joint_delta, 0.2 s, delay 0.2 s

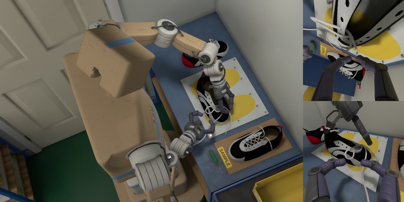R joints -7 16 -60 100 26 -19 104, 336 -18 83, 76 49 -43, 49 -87 -12, 33, tips 0 -26 130, 0 24 130. L joints 61 5 -87 54 -45 -2 -17, 446 -20 70, 10 -55 -83, 83 51 -24, 11, tips 0 15 145, 0 -12 145. Torso joints 620. Base. Camera 51 -580 1660, 5 43 -90, 92 -37 -12

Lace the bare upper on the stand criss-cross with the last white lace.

R500500500500500500500501t500500500i500500500 L469485513467521471544506t500502502i500496502 B500500500
